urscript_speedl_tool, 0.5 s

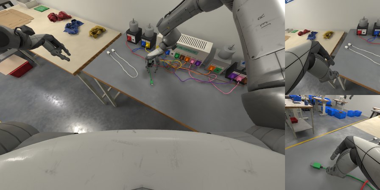R 65 501 451, 1 90 -43, -100 0 -2, 13, tips 15 30 134, 17 71 135, 7 47 80, -11 43 71. L -388 340 408, 33 94 9, 26 0 -97, 11, tips 15 -31 135, 17 -70 136, 7 -47 81, -11 -43 72. Base. Head 0 62. Camera 1389, 0 88 47, 100 0 0

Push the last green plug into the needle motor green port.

speedl(in_tool([0.044, -0.002, 0.081, 0.06, -0.01, -0.13]), a=5) # right
rq_move(222) # right
set_thumb([0.000, 0.000, 0.000]) # right
set_index([0.000, 0.000, 0.000]) # right
set_middle([0.000, 0.000, 0.000]) # right
set_ring([0.000, 0.000, 0.000]) # right
speedl(in_tool([0.000, 0.000, 0.000, 0.00, 0.00, 0.00]), a=5) # left
rq_move(228) # left
set_thumb([0.000, 0.000, 0.000]) # left
set_index([0.000, 0.000, 0.000]) # left
set_middle([0.000, 0.000, 0.000]) # left
set_ring([0.000, 0.000, 0.000]) # left
set_base([0.000, 0.000, 0.000])
set_head([0.00, 0.00])
